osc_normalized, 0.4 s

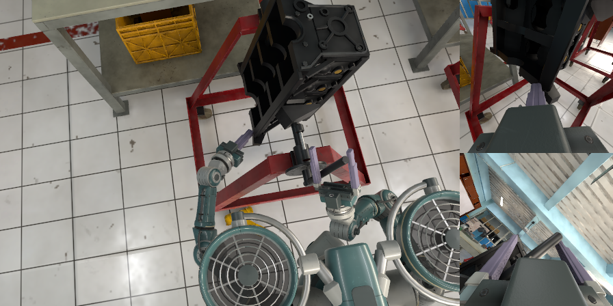R 368 14 877, 72 11 68, -38 -76 53, 80. L 565 174 560, 64 -65 -42, -66 -74 14, 0. Camera 160 241 1690, 30 1 -96, -16 -98 -6

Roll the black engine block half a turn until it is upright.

[0.002, 0.099, 0.000, -0.147, -0.014, -0.014, -1.00, 0.002, -0.101, -0.038, 0.028, 0.012, -0.080, 1.00]
